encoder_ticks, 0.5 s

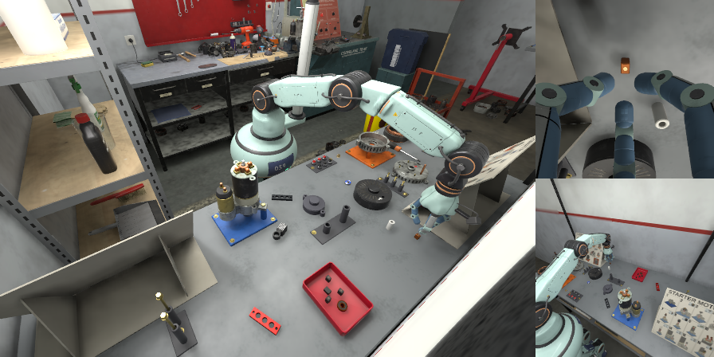R joints -10 61 43 -1 71 135, 673 115 63, 0 0 -100, -58 -81 0, 22, tips 0 -19 147, 16 9 146, -17 9 146. Torso joints 308. Base. Camera 805 -544 658, -64 41 -65, 55 84 -1
1939,2742,2536,2038,2857,3588,22,0,-19,147,16,9,146,-17,9,146,308,0,0,2048

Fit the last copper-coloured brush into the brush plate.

1939,2748,2542,2036,2842,3592,22,0,-19,146,16,9,146,-16,9,146,308,0,0,2048
